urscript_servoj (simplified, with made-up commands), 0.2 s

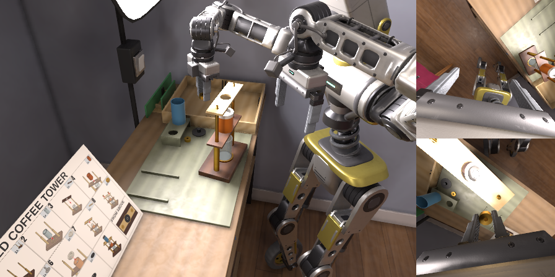R joints 110 51 -92 110 -73 99 -130, 400 -208 1134, 0 -1 -100, -16 99 0, 26. L joints 138 41 -98 112 133 -99 72, 312 138 1247, 0 0 -100, 0 -100 0, 110. Torso joints 470. Base. Camera 727 667 1664, -29 -74 -60, -93 37 -1
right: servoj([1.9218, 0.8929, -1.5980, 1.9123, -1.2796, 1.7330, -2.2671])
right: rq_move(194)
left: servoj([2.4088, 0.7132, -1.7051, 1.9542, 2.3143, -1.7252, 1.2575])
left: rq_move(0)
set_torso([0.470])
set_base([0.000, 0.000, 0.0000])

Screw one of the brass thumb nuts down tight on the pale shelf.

right: servoj([1.9551, 0.8594, -1.5615, 1.9768, -1.2173, 1.7472, -2.1652])
right: rq_move(255)
left: servoj([2.4090, 0.7122, -1.7051, 1.9542, 2.3140, -1.7243, 1.2582])
set_base([0.000, 0.000, 0.0001])
